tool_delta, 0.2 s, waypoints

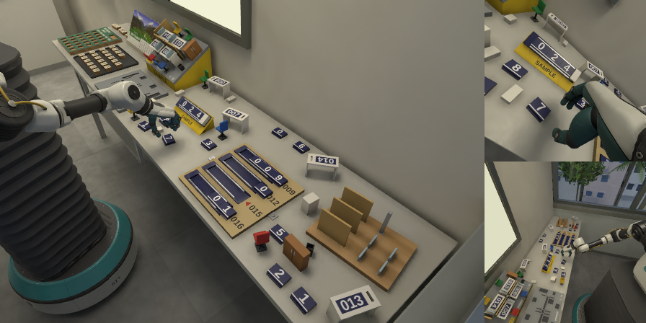R -281 676 905, 1 100 1, 74 -1 67, 46, tips 15 16 124, 23 77 125, 6 77 125, -10 40 66, -21 39 59. Base. Camera 754, -1 68 74, 100 1 0

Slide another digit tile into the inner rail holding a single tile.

R499500500500500500501t500499500m500500500r500500500l500500499 B512546523
